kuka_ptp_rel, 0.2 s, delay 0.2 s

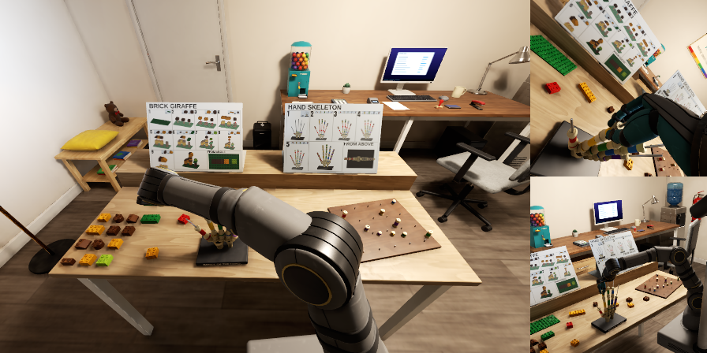R joints -32 21 23 82 -48 72 82, 448 303 973, 3 -5 -100, 96 -29 4, 5, tips 13 30 105, 20 45 105, 5 49 105. Torso joints 431. Base. Camera 25 153 1415, 78 -6 -62, -7 -100 0

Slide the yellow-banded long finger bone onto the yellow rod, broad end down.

GRIP(9.2)
SET_thumb({thumb_x 0.0, thumb_y -1.3, thumb_z 0.9})
SET_index({index_x 0.2, index_y 1.4, index_z 0.3})
SET_middle({middle_x 0.0, middle_y 1.7, middle_z 0.4})
